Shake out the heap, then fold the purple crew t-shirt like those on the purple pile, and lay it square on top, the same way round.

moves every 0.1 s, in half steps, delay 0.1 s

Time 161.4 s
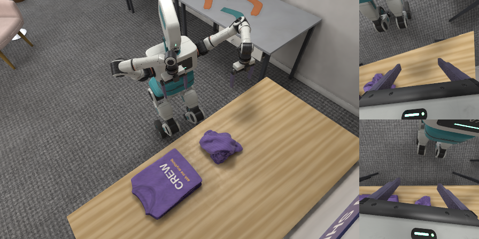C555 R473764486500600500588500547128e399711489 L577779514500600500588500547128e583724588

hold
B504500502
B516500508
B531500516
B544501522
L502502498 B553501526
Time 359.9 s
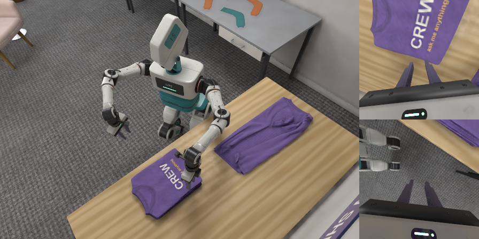C555 R386799438508599512445514417039e370738506 L478800350491599486552517584039e523751416

R502500500 B524498427
B522499431
B519499438
B517499446
B514499456
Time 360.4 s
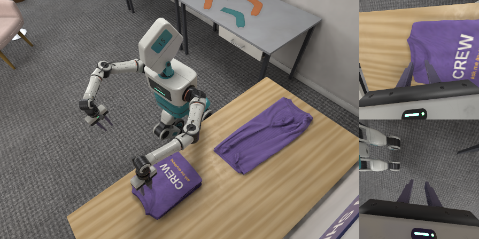C555 R356799455511599509426514434039e359738525 L422800347488599488572517568039e485751400

R500500498 L502500500 B511500466
B507500477
B504500489
R502500498 L502500498 B505500498
B513500501
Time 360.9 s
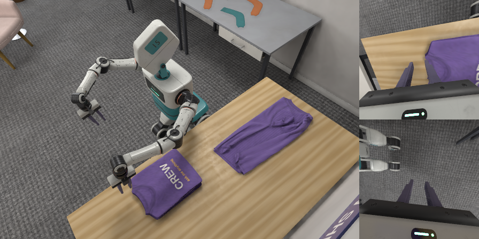C555 R347799463512599508420514441039e357738530 L403800350487599489578517561039e473751397

R500500498 L500502498 B525500500
B538500500
B548500500
B555500499
B561500499
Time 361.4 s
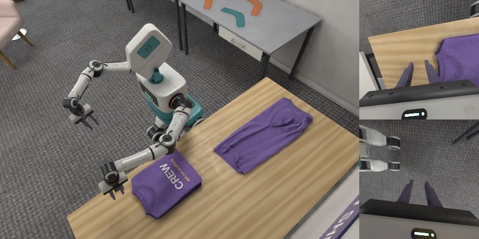C555 R333799451511599508420514441039e340738517 L389800338486598489577518561039e457751383

B564500499
B564500500
B562500500
B559500499
B552500499
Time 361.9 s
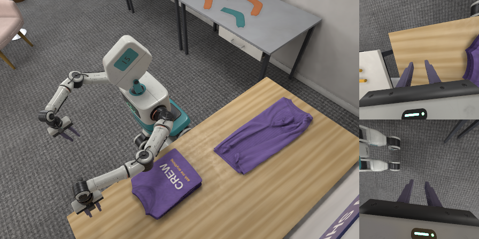C555 R308799432511599508420514441039e318738499 L364800319486598489578517561039e435751366

B543500500
B533500500
B522500500
B510500500
B502500502
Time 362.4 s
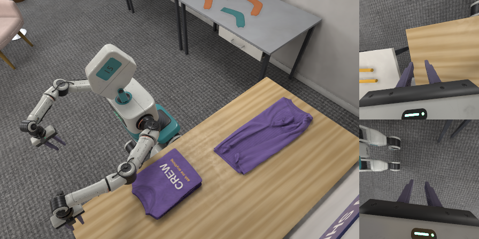C555 R291800419512599509420514442039e301738486 L347800305487599490578517560039e417751352

B499500507
B499500513
B500500519
B501500526
L502500498 B501500532
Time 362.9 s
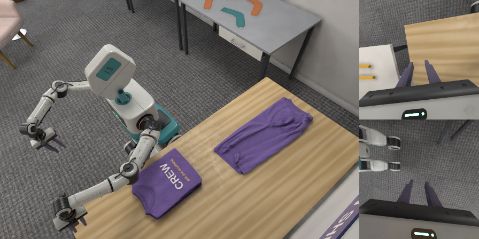C555 R293799414511599509422514439039e301738482 L353800303487598489576517563039e422751352

R500500498 L502500498 B500500537
B500500542
B500500547
L502500500 B500500552
B500500557
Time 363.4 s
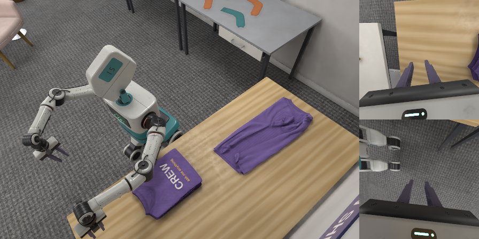C555 R305799395510599511433514427039e302738461 L383800296489598487564517575039e446751356

R502500498 L502500500500498500500 B500500562
B500500566
B500500569
B500500573
B500500576
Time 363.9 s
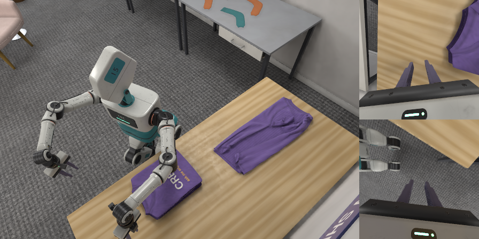C555 R326799374507599512451514414039e308738440 L424800294492598485545517587039e470751366

L502500500 B500500578
B500500580
B500500582
B500500584
B500500585
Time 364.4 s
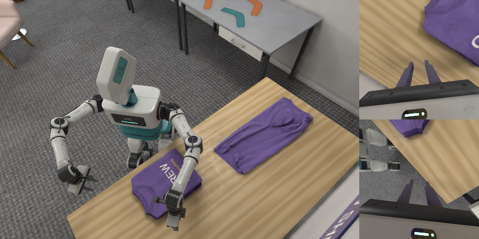C555 R365799353503599514482514403039e329738406 L484800309497598483514517597039e506751395

B500500585
B500500585
B500500585
B500500584
B500500583
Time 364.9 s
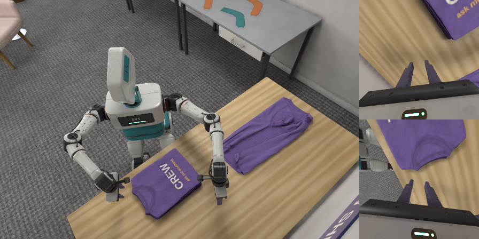C555 R403799345498599514511514402039e351738387 L530800337502598483486517597039e525751422

B500500581
B500500579
B500500576
B500500573
B500500570
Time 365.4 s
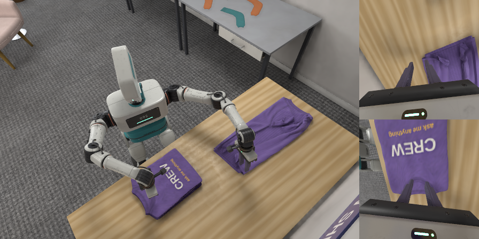C555 R448799350494599513542514411039e387738372 L570800384508598484454517587039e537751466

B500500566
B500500562
B500500558
L500500498 B500500554
B500500548
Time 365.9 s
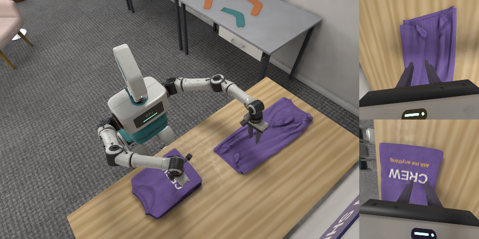C555 R475799361491599511561514422039e408738370 L586800421511598486437517575039e537751491

R498500500 B500500543
B500500538
B500500533
R500500498 L498500498 B500500526
B500500520
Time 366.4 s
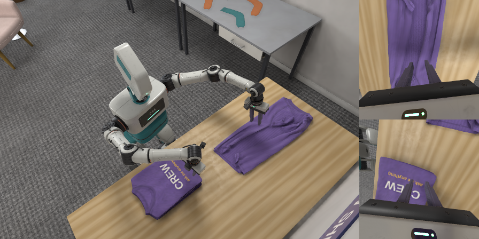C555 R492799373489599510573514433039e425738370 L593800450513598488425517564039e534751510

B500500515
R498500500 L500500498 B500500509
hold
L498500498500502500500
hold
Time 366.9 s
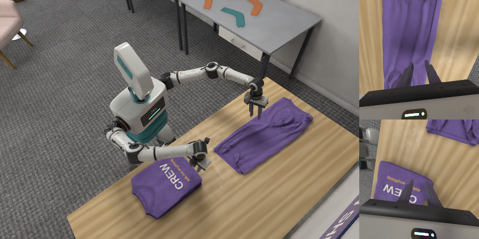C555 R497799377489599509576514436039e430738371 L594800458514598489422517561039e532751516

hold
R505500507503502496500 L496500487498494502500
R512500514504504491500 L493500470494486501500
R518502522507506485500 L487500453492478500500
R523502529510506481500 L485502442489472502500
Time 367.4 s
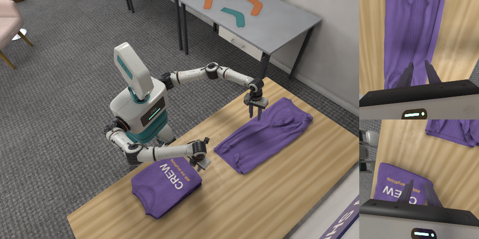C555 R498799378493599511575513435039e428738370 L594800455514598488420518557039e532751514

R526504533510506480500 L482504435487470504500
R526506533510506480500 L482504435487470504503
R526506533510508478500 L480504435487472504500
R529506532510508478503 L482504435487470502500
R530506532510506480500 L480506435487470502500
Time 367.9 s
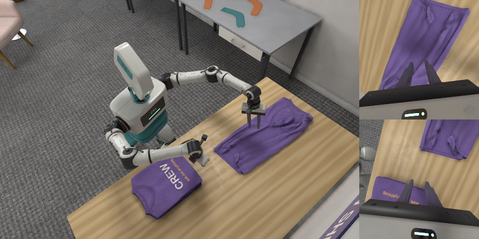C555 R506801388514597520572504431039e421740364 L588801436515597480406521528042e531752506

R530506534510506480500 L480508435487470502500
R530508534510508480500 L479510437487470504500
R530510532512508480500 L477508437487470504500
R530510534512506480500e488510490 L477508437485470503500
R530510534512506482500 L476510434487472504500
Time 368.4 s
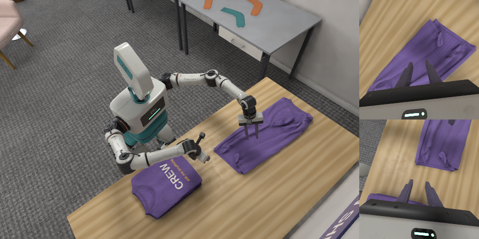C555 R513803396532591527568498427042e419743361 L583803420519595475402520501042e530753499

R530512534513504484500 L475514436487472506500
R530518536515502485500 L475520436487470506500
R532522537515504487500 L475524438487470506500
R532524537513504486500 L474526436487470506500
R534528537513504486500 L473530438487470506500
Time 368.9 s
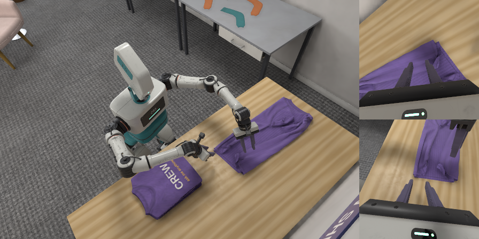C555 R523807407547580536564498423042e420749359 L576808401523592469406513469042e527756488

R534532537515504487500 L471532438487472506500
R533534539515504485500 L472534436487472506500
R534534537513504484500 L471536438487472506500
R527528528510502488500 L477530451489476506500
R521520520507502493500 L484522466493484505500
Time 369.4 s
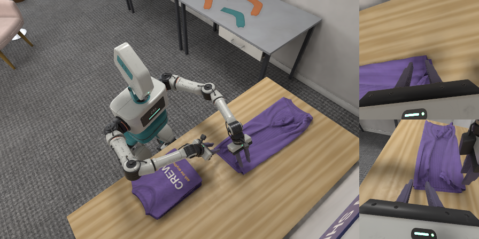C555 R531815416557569544561499421042e423757359 L569816385526590465416503446042e523760479

R512510510505502497500 L491510482496492501500
hold
hold
L502498500500500500500
hold
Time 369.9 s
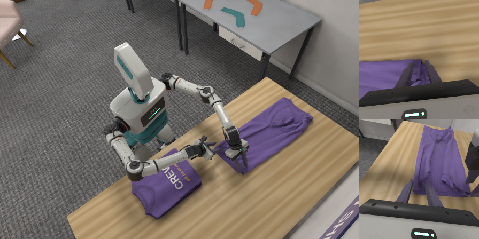C555 R534818419560566546560500420042e425760359 L566819381527589464420500440042e521761476

hold
R500514500 L498514502500500500503
R502528500 L497530504500500500504
R504536503500498500500 L497538504
R504532503 L499532504
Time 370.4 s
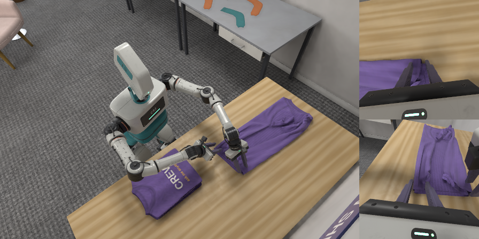C555 R534821419560566546560500420042e426762359 L566822381527589464420500439046e522763476

R502518502 L500518502
R500506500
hold
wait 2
R500502500 L498502500
R500504500 L498504500
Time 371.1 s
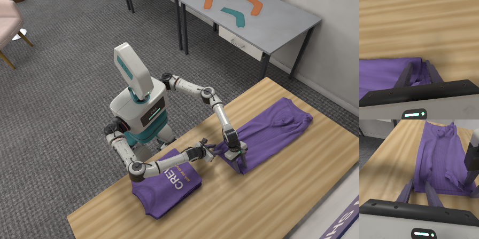C555 R534826419560566546561500421042e426765360 L566826382527589464420500439046e523765477

R500508500 L500506500
R500508500 L500506500
R500510500500500500500
L500506500
R498510500
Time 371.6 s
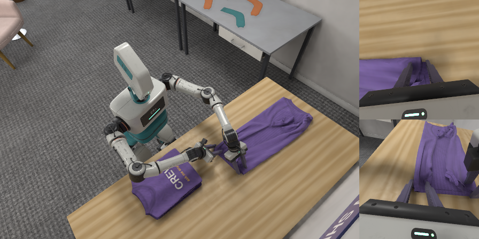C555 R534826419560565546561499421042e426765359 L566827382528589464420500439046e523765477

L500508500
hold
R500512500
hold
R498512500500500502493 L500508500502500500491
R500512498 L502508502
R501512496501500504491 L506508503500500502500
R503510494 L507508505
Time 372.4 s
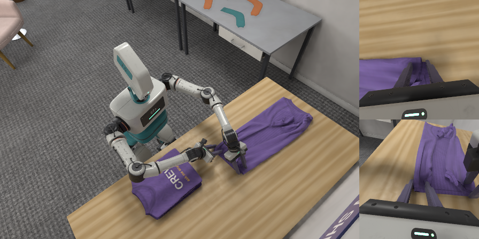C555 R535826419561565546561499421033e426766359 L566827382528589464420501439040e523765477

R501512496500500502491 L507508505500500502491
R503512494500500502500 L507508505
R501512494499500504491 L507508505502500500491
R503512494 L509510506
R501512496499500504493 L507508505500500502491
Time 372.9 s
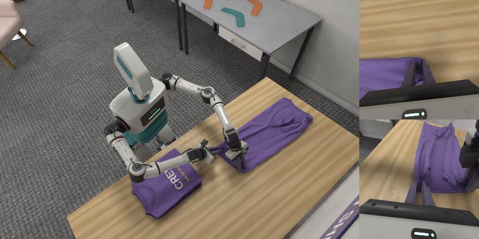C555 R536826417561565546561499420015e426766359 L567827383528589464420501440022e523765478

R503514494 L509508506
R501514494500500502497 L507510505502500500494
L506510503502500500500
R499514496499498504497 L504510503502500500497
hold
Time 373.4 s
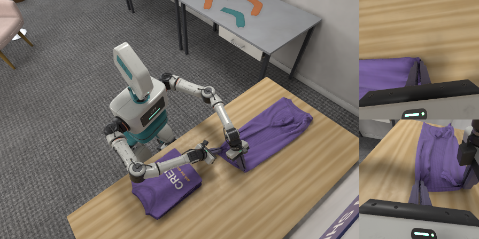C555 R536826417561565546561499421003e427767359 L568827384528589463420500440005e524765479

R498514498499500504500
hold
L504510503500500500497
hold
hold
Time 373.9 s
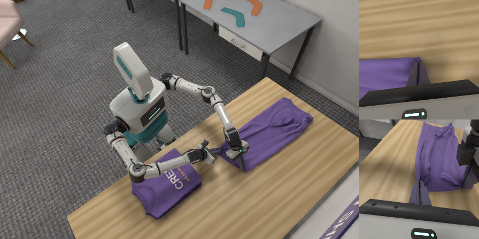C555 R536826417561565546561499421003e427768359 L569827384528589463420500440005e524765479

L502510500
R496512497 L500508500
R491506496 L494500499502500502500
R483496493 L487490495504500503500
R472484488499500504500 L474476489
R464474485499500504500 L464468485502498500500
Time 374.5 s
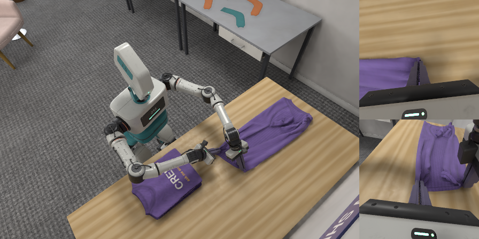C555 R533825415560566546561500421003e424765358 L566825383527590465420500440005e523764478

R458472486497500504500 L460466486502498502500
R456472485497500504500 L456470485502500502500
R454476485497500504500 L454474485502502502500
R454478485499500504500 L454476483
R454478487499500504500 L452480485502500502500
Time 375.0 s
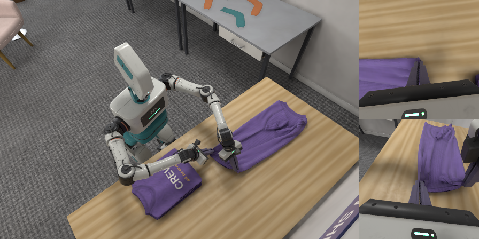C555 R522818411559568544560500420003e416759354 L555817379526590466421500439005e521759476

R452480487499498504500 L450480484504500503500
R452482487497498504500 L452482485
R450484484497500504500 L452484485
R450486484 L452486487502500502500
R450488484499500504500e453488491 L448488484504500503500
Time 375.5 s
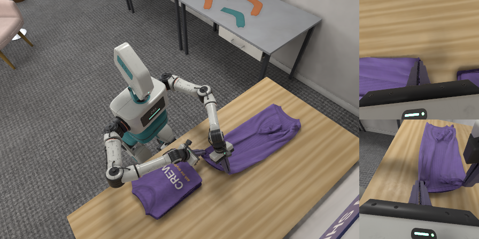C555 R508813407557571543560500420003e401755350 L540812375524591468421500439005e517755471

R450490484497498504500 L448490482
R450490484497498504500 L448490484501500504500
R448492484497500506500 L450492484
R448490484 L450492482501502504500
R448492484497500504500 L448492482501502506500
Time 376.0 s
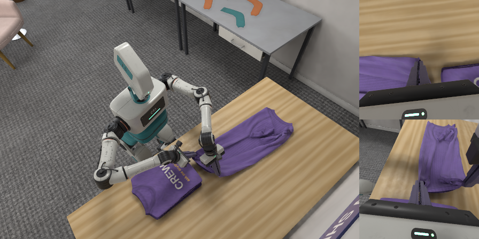C555 R495810403554573541560500420003e390754348 L528810371522593469421498439005e512753467

R448494482497500506500 L448492482
R450494482 L448494484499500504500
R448496484499498504500 L448496484501500506500
R448496484497498504500 L448496482501502506500
R450498484497500506500 L450496482501502504500
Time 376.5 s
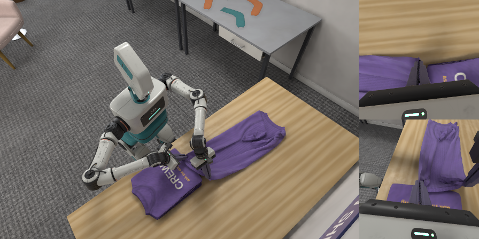C555 R481808398552576540561500420003e376755348 L514808366517594470420495440005e507752462

R460498486 L460498486499500504500
R473500491 L473500491
R487502495 L487500495
hold
hold
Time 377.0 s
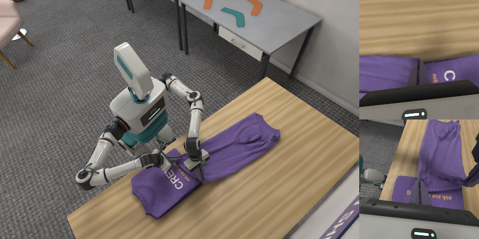C555 R474808396551577539561500420003e367758349 L506807363515594469420493440005e502752458

R500500500
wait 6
R502500500 L502500502 B500500499
B500500497
R502500502 L504500503 B500500495
R502500502500498502500e506488501 L504500503 B500500494
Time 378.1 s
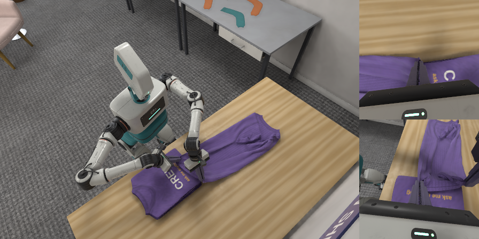C555 R473808395551577538560500420003e367757349 L506808363515594469420493441005e503752458

R506500503 L507500505500498500500 B500500493
R507498505500498500500 L511500508 B500500492
R507500507500496500500 L512500510500496500500 B500500490
R509500508500496500500 L512500510 B500500489
R511500506500496500500 L514500511502496500500 B500500488
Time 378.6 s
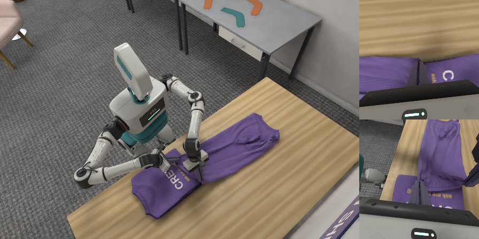C555 R472808395550578538560501420003e366756350 L504808362515594469419493441005e504752457

R513500509500496500500 L518500514502496500500 B500500486
R514500511500496500500 L521500516500496500500 B500500485
R516500513500494500500 L523500519500494500500 B500500484
R516500513500494500500 L525500521500494500500 B500500483
R518500514500494500500 L525500521500494500500 B500500481
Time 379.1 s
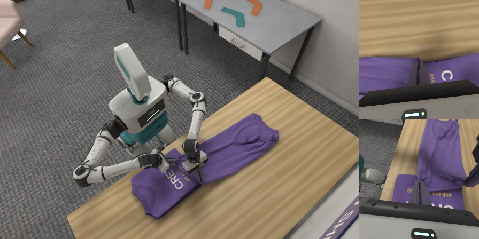C555 R472808394551578537559500419003e364754352 L503808361514594469419493442005e508751455

R520500514500494500500 L526498521500494500500 B500500480
R522500514500494500500 L528500524500492500500 B500500480
R523500517500492500500 L532500526500492500500 B500500479
R523500517500492500500 L534500527500492502500 B500500478
R523500517500492500500 L536500527502492502500 B500500478
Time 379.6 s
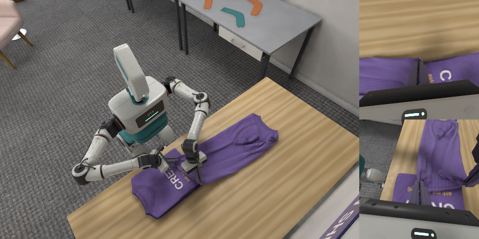C555 R471808394551578537558500419003e363753354 L502807360514594469418493443005e512750454

R525500519500492500500 L536500527502492500500 B500500477
R527500519500490500500 L535500529500492500500 B500500477
R527498519500490498500 L537500531500490500500 B500500476
R527500519500492500500 L539500530500490500500 B500500476
R527500519500492500500 L539500530500492500500 B500500475
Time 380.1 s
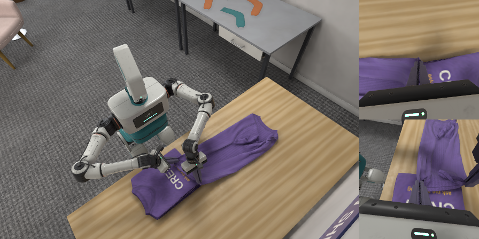C555 R471808393551578537558500418003e361753358 L502807360513594469418493443005e518749451

R528500522500490500500e535490499 L539500532500492500500 B500500475
R528500522500490500500e539492499 L539500532500490500500 B500500476
R529500520500490500500 L541500532500490500500 B500500476
R529500520500490500500 L541500532502490500500e525492531 B500500476
R528498522500490500500 L541500532502490500500 B500500475
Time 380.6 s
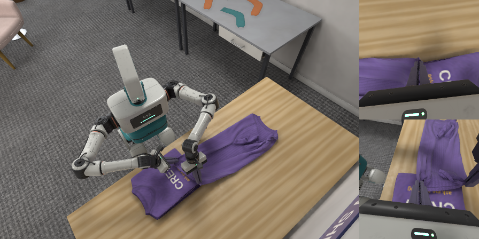C555 R471808393551578537558500419003e361752362 L502808360513594469418493443005e523748449

R526500521500492500500 L539500532500490500500 B500500476
R529500520500492500500 L539500532500490500500 B500500476
R529500520500490500500 L539500532500490500500 B500500477
R529500520500490500500 L539500530500490500500 B500500478
R527500519500492500500 L539500530500492500500 B500500478
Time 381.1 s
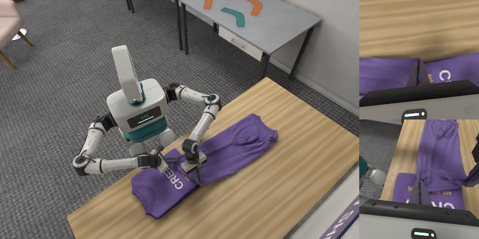C555 R471808393551578537558500418003e361752365 L502808360514594469418493443005e527748448

R526500521500492500500 L537500529502492500500 B500500479
R525500519500492498500 L535500529502492500500 B500500480
R525500517500492498500 L536500527500492500500 B500500481
R523500517500492500500 L534500527500492500500 B500500481
R523500519500492500500 L532500526500492500500 B500500482
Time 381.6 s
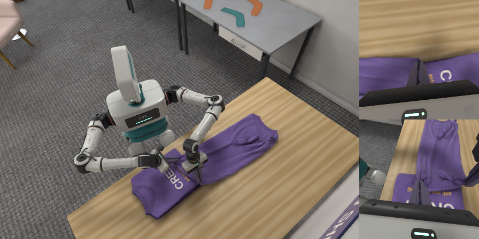C555 R471808394551577537558500419003e361753369 L503807361513594469418493443005e531749446

R521500516500492500500 L530500524500492500500 B500500484
R520500514500492500500 L528500524500492500500 B500500485
R520500514500494500500 L526500521500494500500 B500500486
R518500514500494500500 L525500519500494500500 B500500487
R516500513500494500500 L523500519500494500500 B500500488
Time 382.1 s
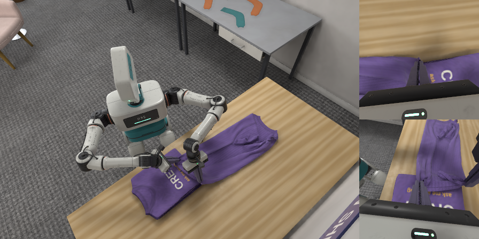C555 R472808394551577537559500419003e362754372 L504808361514594469419493442005e534749446

R516500511500496500500 L521500518500494500500 B500500490
R515500509500496500500 L519500516e509494518 B500500491
R512500510500496500500 L518500514502496500500 B500500493
R511500508500496500500 L514500511 B500500494
R509500506e512494502 L512500510500496500500 B500500496
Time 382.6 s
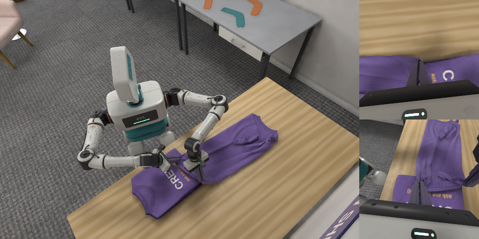C555 R473808395551578538560500420003e364755374 L505808362514594470420493441005e536749446

R507500505500498500500 L511500508 B500500497
R505498505500498500500 L509500506
R504500503 L505500505
R504500503 L503500505500498500500
R504500503500498500500 L504500503
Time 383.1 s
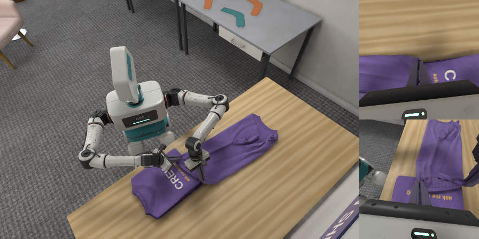C555 R474808396550578538561500421003e365754375 L506808364514594470420493440005e537749447

R502500500 L502500500
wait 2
R500500500 L500500500
R498498500 L498500500
R489494502 L491494502
R480490506498500502500 L480490506
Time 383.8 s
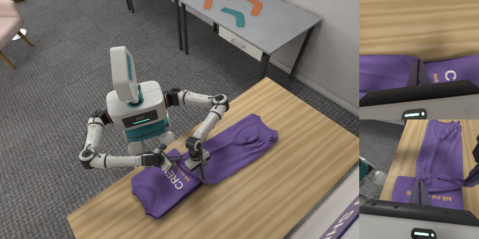C555 R474808396550578539561500421003e365754375 L507808364515594470421493440005e537749448

R468482508497500504500 L468484508502500502500
R460478509497500506500 L460480509503500505500
R454478507497500506500 L454478506503502505500
R454478506497500506500 L455478504
R455478502497500506500 L455478502502502502500
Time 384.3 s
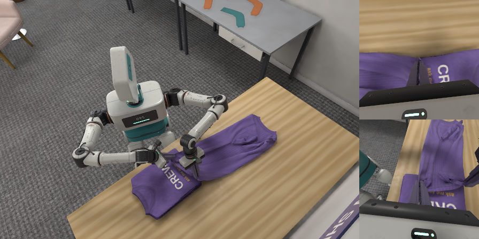C555 R465803398548580536561500421003e358750375 L498803366512595471420492440004e534747445

R453478499497500506500 L455480502504502503500
R452480497497500506500 L454482497503500505500
R452482493497500506500 L452482493501500504500
R455482491497500506500 L455482491501502504500
R455480489497500506500e465484512 L455480489
